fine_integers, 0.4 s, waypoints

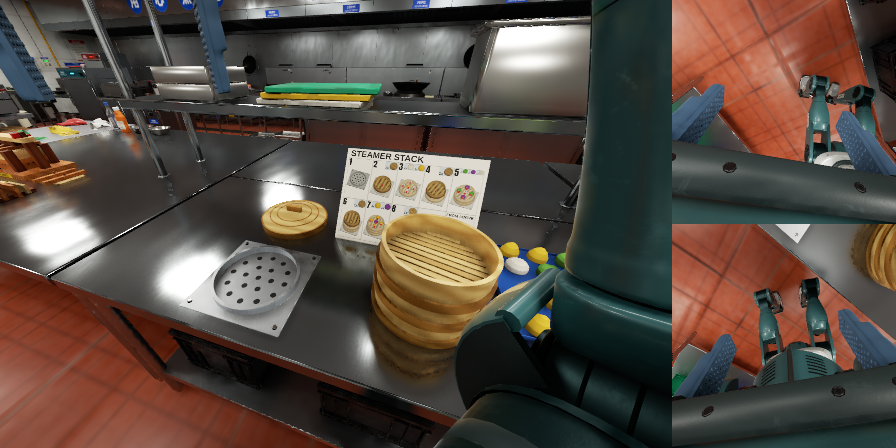R 350 -28 1277, 0 0 -100, 0 -100 0, 101. L 372 404 1208, 0 0 -100, 0 -100 0, 110. Base. Head -32 34. Camera 104 -46 1283, 70 -44 -56, -53 -85 0
35047,-2828,127745,31409,4,18,10062,37169,40353,120777,31405,3,3,11000,0,0,0,-5575,5941

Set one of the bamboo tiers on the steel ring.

34180,-9227,121963,31410,98,25,4712,37186,40255,120813,31417,1,0,11000,-14,-7,-1,-5569,5941
